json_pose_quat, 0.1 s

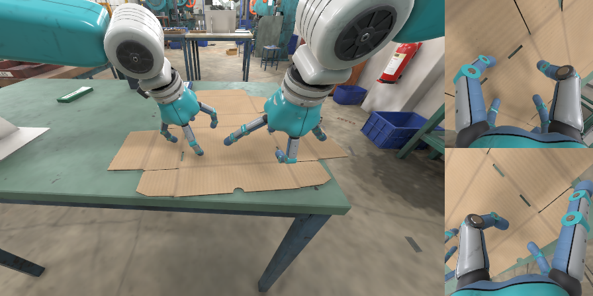R 425 -106 61, 32 3 -95, -94 -8 -33, 45, tips 0 -29 111, 95 0 110, 0 29 111, -96 0 108. L 498 67 40, 36 -21 -91, 92 27 30, 93, tips 0 46 123, 55 0 123, 0 -60 123, -46 0 123. Base. Head 0 40. Camera 162 0 268, 77 0 -64, 0 -100 0
{"right": {"position": [0.425, -0.106, 0.061], "rotation": [0.121, -0.725, 0.669, -0.112], "gripper": 0.045, "thumb": [0.000, -0.029, 0.111], "index": [0.095, 0.000, 0.110], "middle": [0.000, 0.029, 0.111], "ring": [-0.096, 0.000, 0.108]}, "left": {"position": [0.498, 0.067, 0.040], "rotation": [0.213, 0.604, 0.768, 0.028], "gripper": 0.093, "thumb": [0.000, 0.046, 0.123], "index": [0.055, 0.000, 0.123], "middle": [0.000, -0.060, 0.123], "ring": [-0.046, 0.000, 0.123]}, "base": [0.000, 0.000, 0.000], "head": [-0.001, 0.697]}

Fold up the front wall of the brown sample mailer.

{"right": {"position": [0.472, -0.145, 0.059], "rotation": [0.109, -0.727, 0.670, -0.105], "gripper": 0.044, "index": [0.097, 0.000, 0.108]}, "left": {"position": [0.509, 0.085, 0.053], "rotation": [0.199, 0.611, 0.765, 0.038], "gripper": 0.091, "index": [0.049, 0.000, 0.123], "middle": [0.000, -0.053, 0.123]}}
